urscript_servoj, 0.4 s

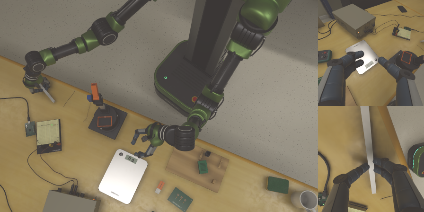R joints 21 55 47 8 -63 167, 779 -470 776, 0 0 -100, -99 16 0, 6, tips 0 -12 144, 12 11 146, -12 12 146. L joints 7 42 102 63 -108 80, 718 147 1010, 70 -31 -64, -43 -90 -2, 32, tips 0 25 145, 12 -24 147, -12 -24 147. Torso joints 414. Base. Camera 781 318 2130, -22 -18 -96, -63 78 0
servoj([0.3635, 0.9520, 0.8241, 0.1464, -1.0927, 2.9211]) # right
rq_move(243) # right
set_thumb([0.000, -0.012, 0.144]) # right
set_index([0.012, 0.011, 0.146]) # right
set_middle([-0.012, 0.012, 0.146]) # right
servoj([0.1198, 0.7335, 1.7768, 1.1028, -1.8881, 1.3935]) # left
rq_move(190) # left
set_thumb([0.000, 0.025, 0.145]) # left
set_index([0.012, -0.024, 0.147]) # left
set_middle([-0.012, -0.024, 0.147]) # left
set_torso([0.414])
set_base([0.000, 0.000, 0.0000])

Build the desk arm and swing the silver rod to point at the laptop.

servoj([0.3635, 0.9615, 0.8661, 0.1429, -1.1441, 2.9295]) # right
rq_move(255) # right
set_thumb([0.000, 0.016, 0.127]) # right
set_index([0.012, -0.012, 0.134]) # right
set_middle([-0.012, -0.013, 0.134]) # right
servoj([0.1201, 0.7333, 1.7780, 1.1033, -1.8885, 1.3941]) # left
rq_move(191) # left
set_base([0.000, 0.000, -0.0007])
